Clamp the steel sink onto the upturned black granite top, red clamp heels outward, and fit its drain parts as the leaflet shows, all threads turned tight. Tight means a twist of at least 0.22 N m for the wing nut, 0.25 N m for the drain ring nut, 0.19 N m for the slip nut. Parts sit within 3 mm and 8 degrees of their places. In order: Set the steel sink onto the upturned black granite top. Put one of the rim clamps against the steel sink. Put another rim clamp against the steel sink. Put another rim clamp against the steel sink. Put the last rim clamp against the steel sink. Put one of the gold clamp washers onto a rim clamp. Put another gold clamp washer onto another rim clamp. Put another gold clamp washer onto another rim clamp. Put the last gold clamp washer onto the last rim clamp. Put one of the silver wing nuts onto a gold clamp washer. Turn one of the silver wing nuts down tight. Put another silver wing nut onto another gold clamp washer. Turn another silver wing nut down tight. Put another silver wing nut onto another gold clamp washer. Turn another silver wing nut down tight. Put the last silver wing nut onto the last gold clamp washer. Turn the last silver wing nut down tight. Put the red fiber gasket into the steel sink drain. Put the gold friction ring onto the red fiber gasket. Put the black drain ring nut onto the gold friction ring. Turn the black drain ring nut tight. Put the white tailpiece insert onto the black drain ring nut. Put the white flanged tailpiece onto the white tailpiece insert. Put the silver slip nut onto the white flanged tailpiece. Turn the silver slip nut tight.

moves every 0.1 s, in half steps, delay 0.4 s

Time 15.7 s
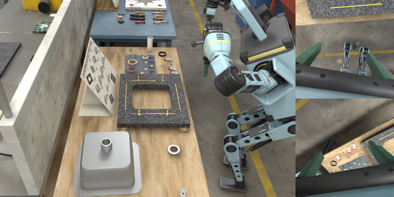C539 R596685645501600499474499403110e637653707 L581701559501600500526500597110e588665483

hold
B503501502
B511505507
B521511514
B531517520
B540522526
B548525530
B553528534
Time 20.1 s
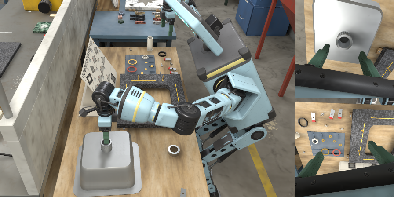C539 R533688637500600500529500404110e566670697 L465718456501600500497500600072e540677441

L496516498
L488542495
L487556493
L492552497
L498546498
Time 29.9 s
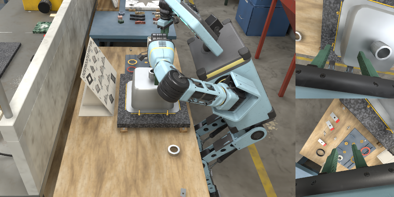C539 R531705648501600500445500417034e576685703 L518709544500600501498499600066e530661463

R497548530500598502500 L513518376e587542416
R495548531500598500500 L514518378e594542424
R495550533500598500500 L514518378
R495552533500598502500 L513518376498502498500
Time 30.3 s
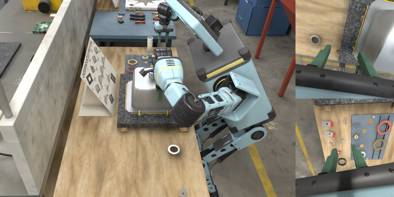C539 R530718656500600500401500487034e583691705 L521713513500600501499499600066e544669439

R495552533500598502500 L513518376
R495554535500598500500 L514516378
R493560539500598500500 L514516378
R494564543500596502500e524510498 L512516379
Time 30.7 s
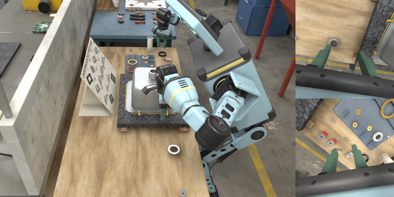C539 R529729663500600500418501558034e590695706 L524717486499600501499499600066e565679422

R494570545500586502500e522512498 L511516389
R494568543500568500500e514508499 L510514405e530514497
R495552535500538500500 L506508433e534508499
R496534522 L503506462
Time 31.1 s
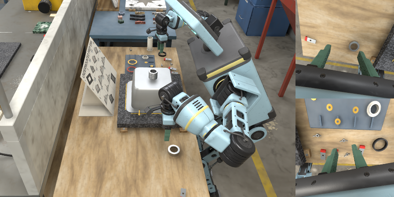C539 R528740669500600500471501596034e596697706 L526720463500600500500500600066e586689414

R499516510502502500500 L500504482
L500500496500500500500
hold
hold
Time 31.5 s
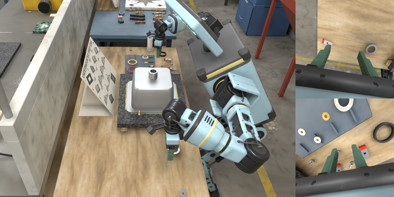C539 R526755680500600499529501596034e600698706 L529723439500600500500500600066e597694413

hold
B495505500
B488512500
B480520500
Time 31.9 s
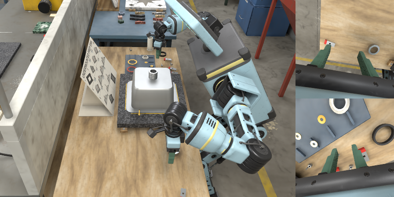C539 R526757681500600500530500595034e600698706 L529724437500600500499500600066e599694413

B474526500
R502498498 B470530500
B469531500
B470529500
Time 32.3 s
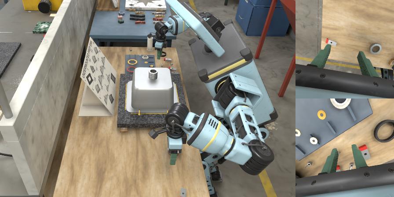C539 R529758678500600500530500595034e602698703 L532724434500600500500500600066e601694411

B474526500
B480521500
B487513500
B494505500
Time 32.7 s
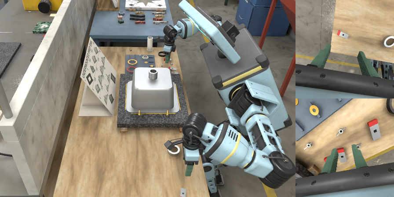C539 R543757665500600500530500595034e615698691 L546724421500600500499500600066e614694399

hold
hold
hold
hold
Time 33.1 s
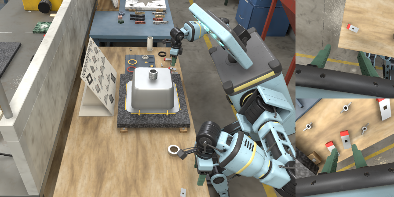C539 R552757657500600501530499595034e625698682 L554724413500600500499500600066e624694390

hold
L500500500
hold
hold
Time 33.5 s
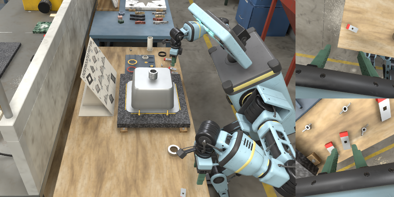C539 R551757658500600500530500595034e625698683 L554724414500600500499500600066e624694390

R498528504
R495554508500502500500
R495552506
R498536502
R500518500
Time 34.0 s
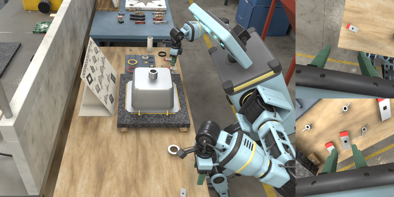C539 R551758658500600500530500595034e625698682 L554724414500600500499500600066e624694390

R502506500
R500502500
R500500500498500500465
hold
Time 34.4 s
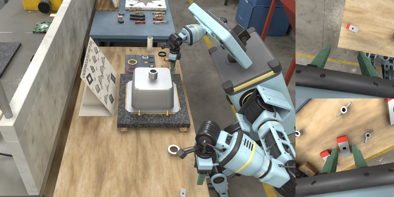C539 R551768659501600500531500595034e623698683 L554724414500600500499500600066e624694390

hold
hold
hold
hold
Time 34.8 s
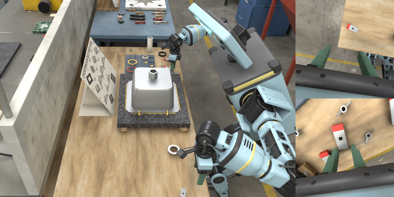C539 R551768659500600500531500595024e623698682 L554724414500600500499500600066e624694390

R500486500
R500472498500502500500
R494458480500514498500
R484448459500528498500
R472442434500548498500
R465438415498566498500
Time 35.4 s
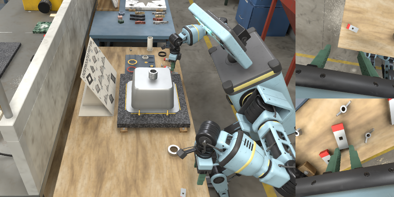C539 R551767659500600499531500595021e623698682 L554724414500600500499500600066e624694390

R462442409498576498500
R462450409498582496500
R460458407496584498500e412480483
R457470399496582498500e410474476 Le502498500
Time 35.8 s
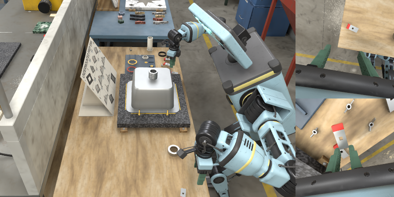C539 R547756650501600499551500586021e618697683 L554724414500600500499500600066e624694390

R457482399496574500500e409478468
R465494417496552500500e425486468
R475504440496528500500e448494476
R487516471e473498488
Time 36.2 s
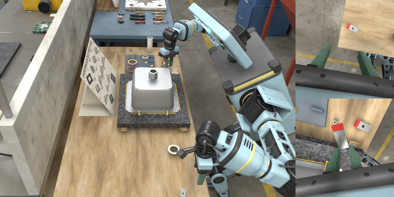C539 R539745630502600496591500542021e599694680 L554724414500600500499500600066e624694390

R497522494
R500514502
hold
hold
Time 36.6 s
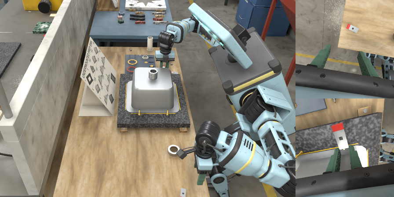C539 R532743613501600494600500505021e582690674 L554724413500600500499500600066e624694390

R484498499
R468498497
R457502496
R453508496
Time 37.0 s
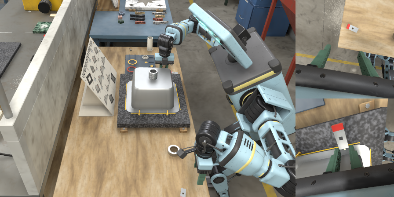C539 R531746610500600493600500503021e581691673 L554724414500600500499500600066e624694390

R462522497
R472532498
R484532499
R496528500
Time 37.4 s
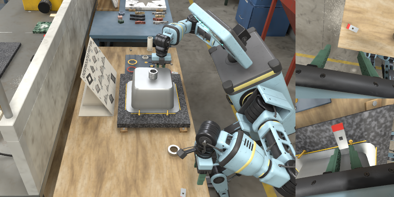C539 R525746610501600493600500503021e577690671 L554724414500600500499500600066e624694390

R500518500
R500510500
R500506500
R500506500
